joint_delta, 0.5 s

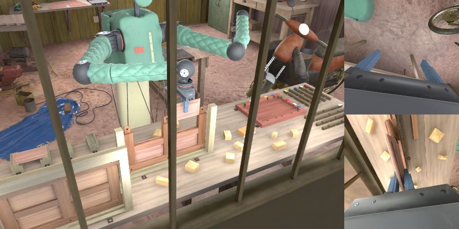R joints 94 34 -85 85 92 -97 -33, 888 -146 299, 0 0 -100, -100 9 0, 13. L joints 87 15 79 124 86 101 41, 247 768 282, 0 0 -100, 0 100 0, 110. Torso joints 665. Base. Camera 1906 -812 1038, -73 43 -54, 51 86 0

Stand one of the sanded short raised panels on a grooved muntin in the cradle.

R475503496506482519501487 B500500500
